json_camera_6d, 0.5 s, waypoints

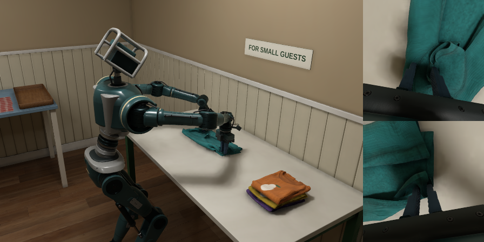R 244 171 1816, 0 92 39, 54 33 -78, 16. L 162 56 2066, 14 87 47, -83 36 -42, 31. Base. Camera 874, 0 -92 -38
{"right": {"position": [0.244, 0.171, 1.816], "rotation": [0.843, -0.205, 0.497, 0.537, 0.328, -0.777], "gripper": 0.016}, "left": {"position": [0.162, 0.056, 2.066], "rotation": [0.537, 0.332, -0.776, -0.832, 0.362, -0.421], "gripper": 0.031}, "base": [0.000, 0.000, 0.000]}

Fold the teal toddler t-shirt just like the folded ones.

{"right": {"position": [0.283, 0.162, 1.831], "rotation": [0.843, -0.205, 0.497, 0.537, 0.328, -0.777], "gripper": 0.016}, "left": {"position": [0.191, 0.046, 2.086], "rotation": [0.530, 0.330, -0.781, -0.825, 0.412, -0.386], "gripper": 0.031}, "base": [0.000, 0.000, 0.000]}
